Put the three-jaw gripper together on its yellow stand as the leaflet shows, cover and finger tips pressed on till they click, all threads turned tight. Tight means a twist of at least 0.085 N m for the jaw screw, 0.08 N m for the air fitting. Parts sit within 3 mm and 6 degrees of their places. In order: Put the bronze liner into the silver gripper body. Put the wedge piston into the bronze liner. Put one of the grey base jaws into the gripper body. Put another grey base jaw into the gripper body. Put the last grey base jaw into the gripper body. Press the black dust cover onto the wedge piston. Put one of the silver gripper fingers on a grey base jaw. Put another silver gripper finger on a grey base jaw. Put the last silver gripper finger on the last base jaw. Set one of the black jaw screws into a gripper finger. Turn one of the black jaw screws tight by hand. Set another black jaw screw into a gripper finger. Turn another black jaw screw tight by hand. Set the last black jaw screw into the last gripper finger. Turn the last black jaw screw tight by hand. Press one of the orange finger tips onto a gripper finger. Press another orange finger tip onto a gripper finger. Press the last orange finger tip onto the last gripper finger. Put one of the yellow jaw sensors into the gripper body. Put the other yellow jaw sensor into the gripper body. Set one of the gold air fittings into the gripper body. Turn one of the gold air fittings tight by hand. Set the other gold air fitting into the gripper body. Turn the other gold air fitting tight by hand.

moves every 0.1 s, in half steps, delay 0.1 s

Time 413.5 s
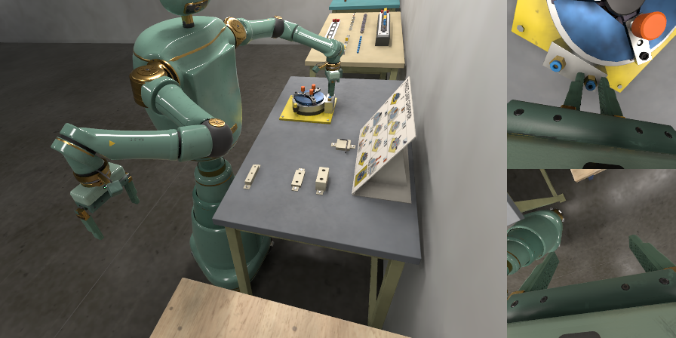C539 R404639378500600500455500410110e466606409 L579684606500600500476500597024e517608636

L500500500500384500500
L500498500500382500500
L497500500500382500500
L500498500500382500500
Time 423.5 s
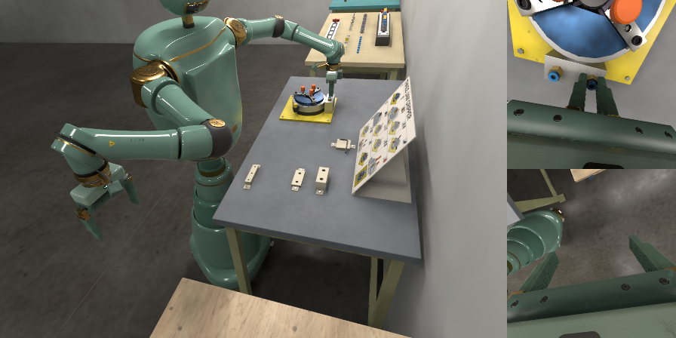C539 R404639378499600500455500410110e466606409 L579685606500600500543500590025e517607636

L499498501500430500500
L500500500500390500500
L499500499500382500500
L499500499500382500500
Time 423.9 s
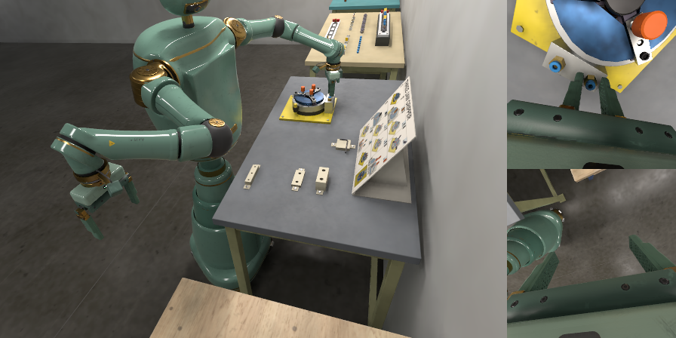C539 R404639378500600500455500410110e466606409 L579685606500600500476500597026e517607636

L500498500500382500500
L500500500500382500500
L499500501501384501500
L500498500501384501500
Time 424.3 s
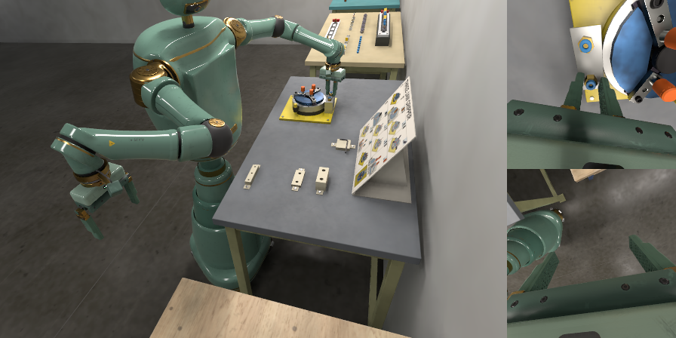C539 R404639378500600500455500410110e466606409 L579685607499600500409500542024e517607636

L499498499501382499500
L499500499501382499500
L500500500500382500500
L500498500500384500500
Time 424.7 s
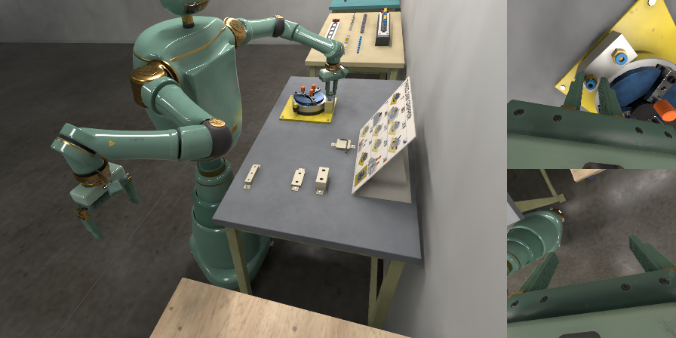C539 R404639378500600500455500410110e466606409 L579685606500600500406500465024e517607636

L500498500500384500500
L499500501500382500500
L499500501500382500500
L500500500500384500500
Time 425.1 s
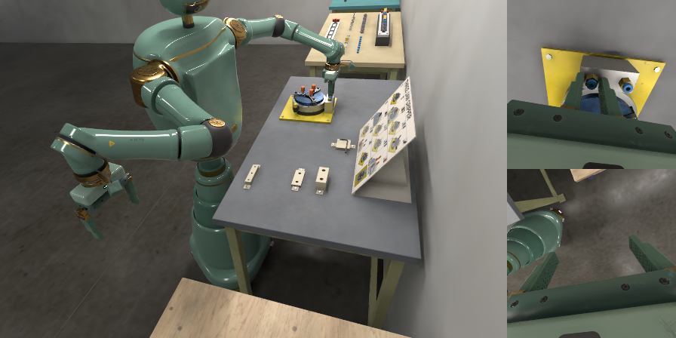C539 R404639378500600500455500410110e466606409 L579685606500600500469500405024e517607636

L500500500500384500500e504492498
L499498499500382500500
L500498500501382499500
L499500501501384499500
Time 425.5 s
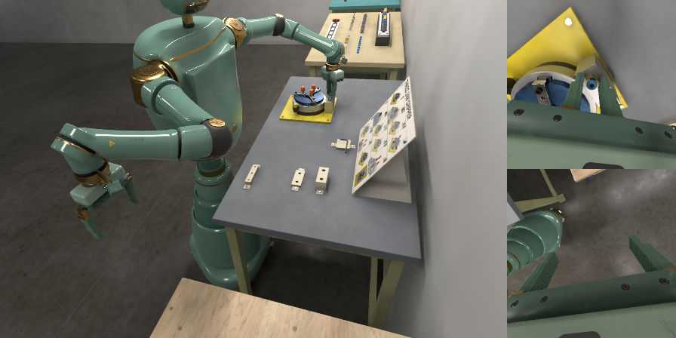C539 R404639378500600500455500410110e466606409 L579684606500600500555500417024e518606636

L500498500500384500500
L500498500500382500500
L500500500500390500500
L499500501500432500500
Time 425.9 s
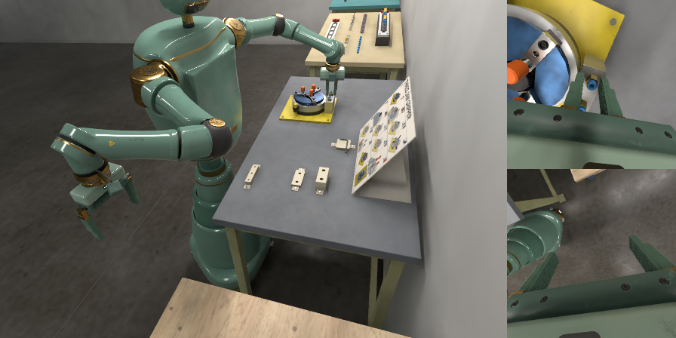C539 R404639378500600500455500410110e466606409 L579684606500600500600500500024e518606636

hold
hold
hold
L499500499500548500476
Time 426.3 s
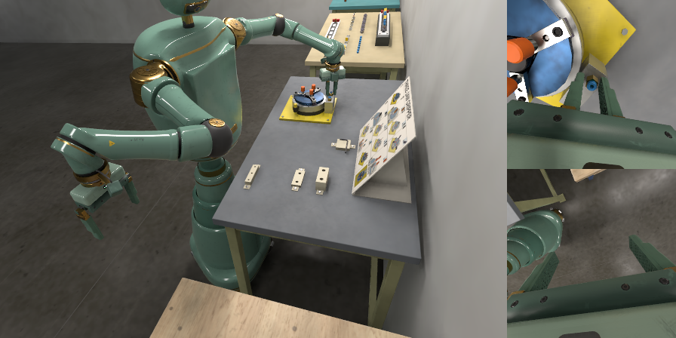C539 R404639378500600500455500410110e466606409 L579684607500600500599500510024e518605636

L499500499500596500500
L500498500500614500500
L497500500500614500500
L497500500499614501500
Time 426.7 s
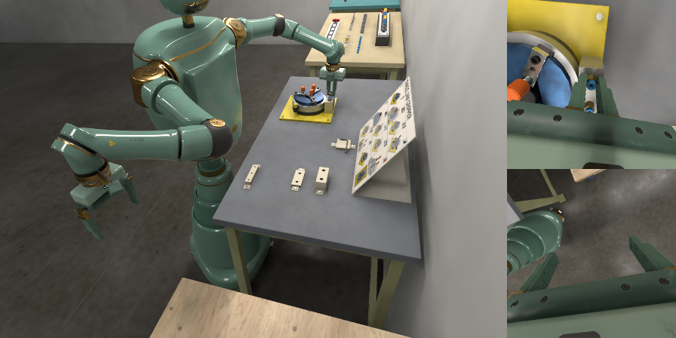C539 R404639378499600500455500410110e466606409 L580685606501600500577500436016e517606636

L497498500499614501500
L497498500500614500500
L497498500500614500500
L497498500499614501500
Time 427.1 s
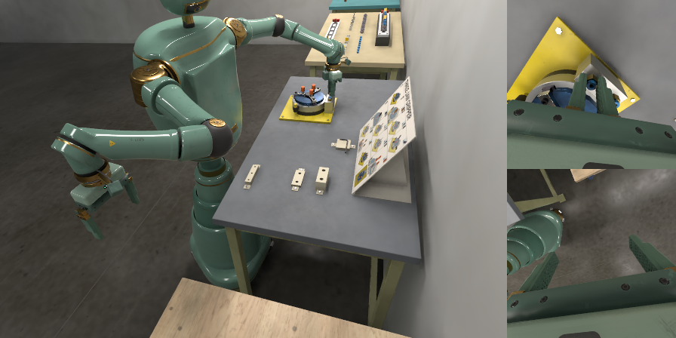C539 R404639378499600500455500410110e466606409 L580685606500600500500500400016e517606636

L497498500499614501500
L497498500500614500500e504496498
L496498502500614500500
L496498502501614501500
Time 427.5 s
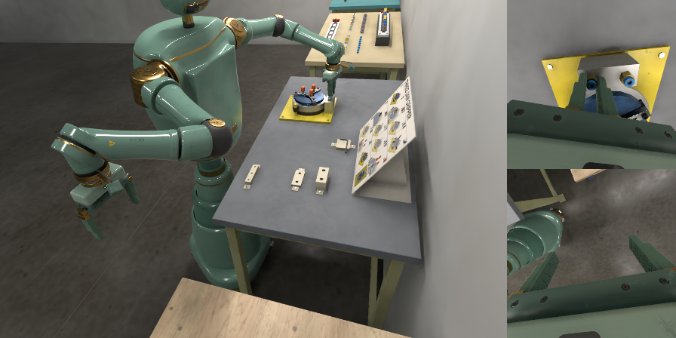C539 R404639378499600500455500410110e466606409 L580685606500600500423500436016e517606636

L496498502501614501500
L496498502499614501500
L497498503499612501500
L499498501501606501500
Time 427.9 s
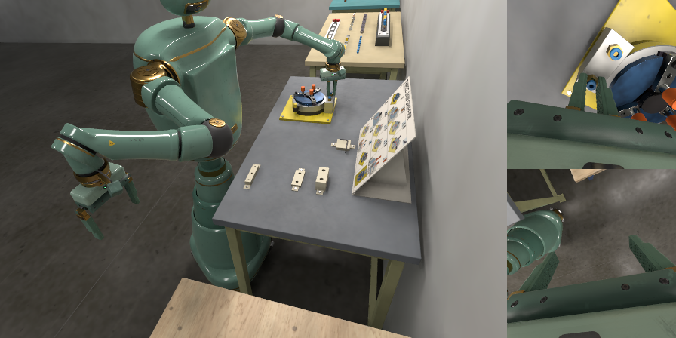C539 R404639378499600500455500410110e466606409 L579685606500600500401500517016e517607636

L499498501501596501500
L499498501500574500500
L497498503500554500500
L497498503500540500500
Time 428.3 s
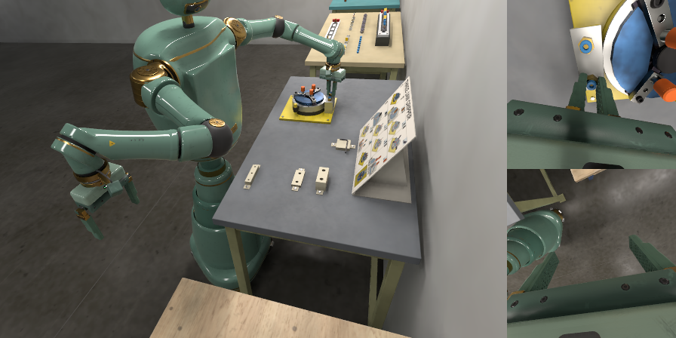C539 R404639378499600500455500410110e466606409 L579685606500600500427500569016e517607636

L497498503500530500500
L499498501500518500500
L499498501500510500500
L499498501500508500500
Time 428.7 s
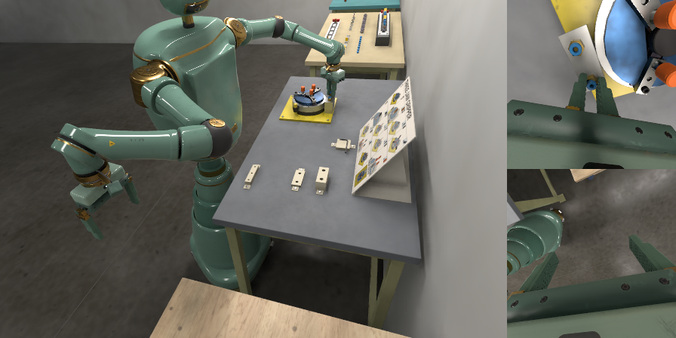C539 R404639378499600500455500410110e466606409 L579685606500600500439500579016e517607636

L499498501500508500500
L499498501500508500500
L499498501500508500500
L499498501500508500500
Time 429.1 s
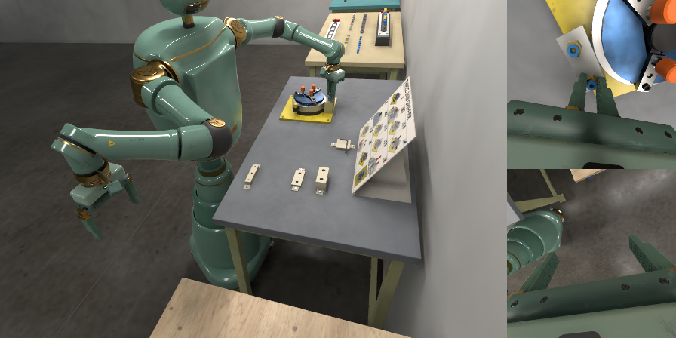C539 R404639378499600500455500410110e466606409 L579685606500600500443500582016e517607636

L499498501500498500500
hold
hold
hold
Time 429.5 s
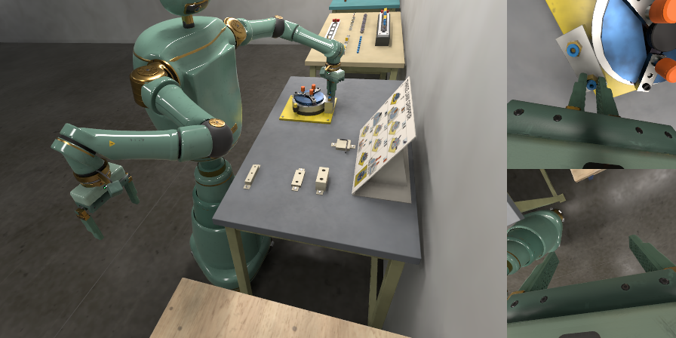C539 R404639378499600500455500410110e466606409 L579685606500600500443500582016e517607636

hold
L499498501500500500511
hold
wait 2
L500500497
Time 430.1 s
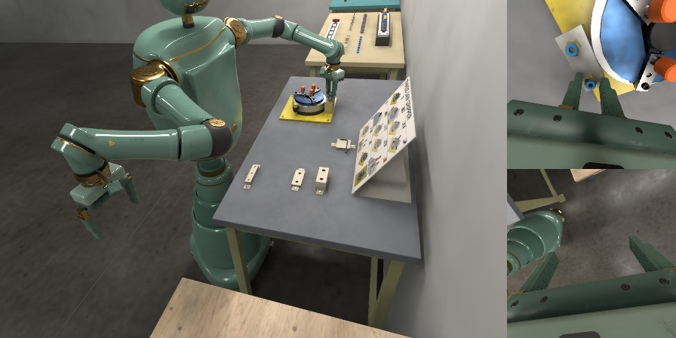C539 R404639378500600500455500410110e466606409 L579685607500600500443500582027e517607636

hold
hold
hold
L500472500
L497442500500500500540
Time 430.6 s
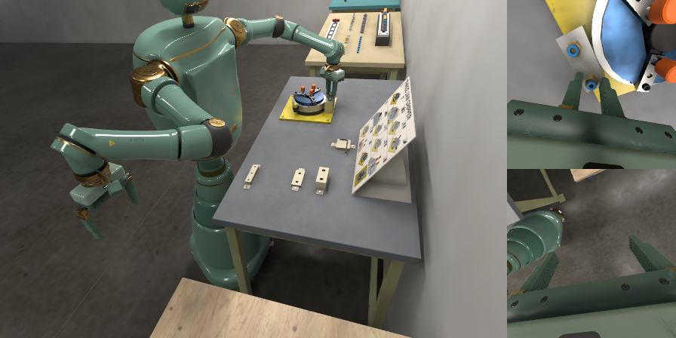C539 R404639378500600500455500410110e466606409 L579685606500600500443500582027e517607636

L481420497500500500540
L466410493500500500535
L458404489
L457408488500500503500
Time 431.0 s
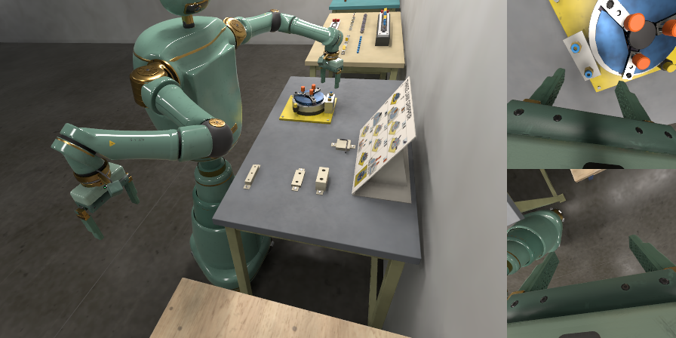C539 R404639378499600500455500410110e466606409 L576669605501600500443501582080e513600640

L458420489
L460432490
L464448492
L471464493
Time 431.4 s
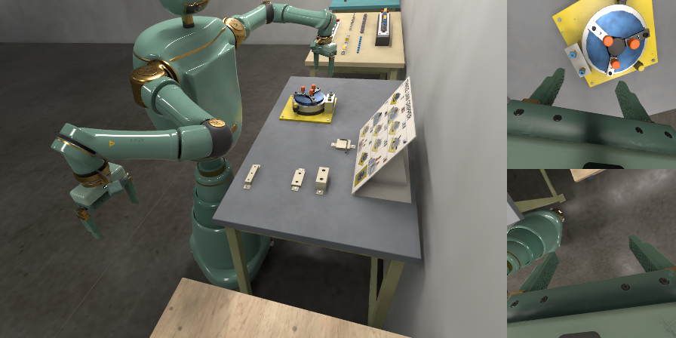C539 R404639378499600500455500410110e466606409 L566649602501600500443500582080e506591644

L483482495
hold
hold
hold
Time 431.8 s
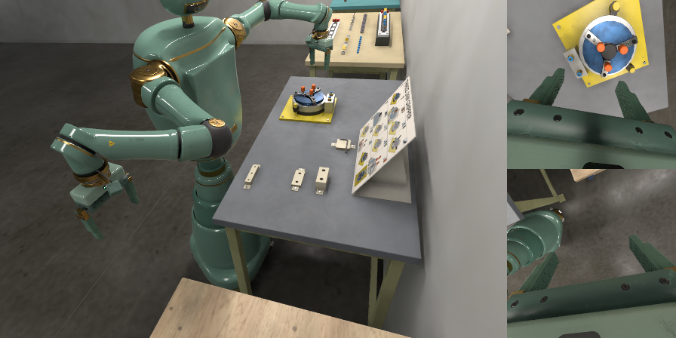C539 R404639378500600500455500410110e466606409 L563646602500600500443500582080e505590645

hold
hold
hold
hold
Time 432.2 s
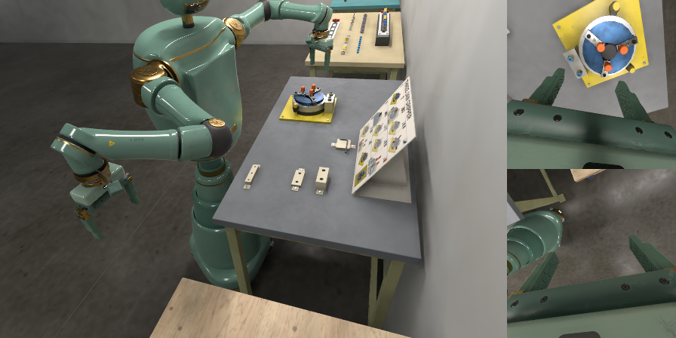C539 R404639378500600500455500410110e466606409 L563646602500600500443500582080e505590645

hold
hold
hold
hold
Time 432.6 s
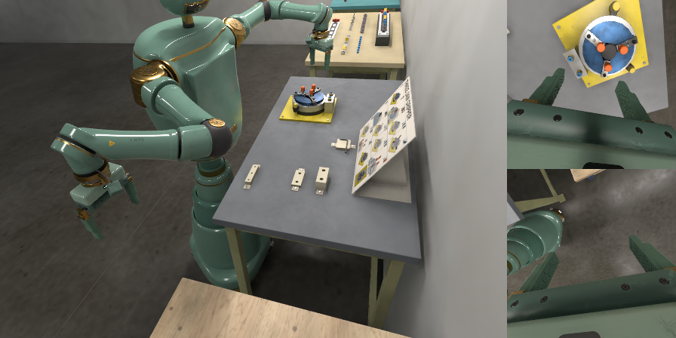C539 R404639378500600500455500410110e466606409 L563646602500600500443500582080e505590645

done
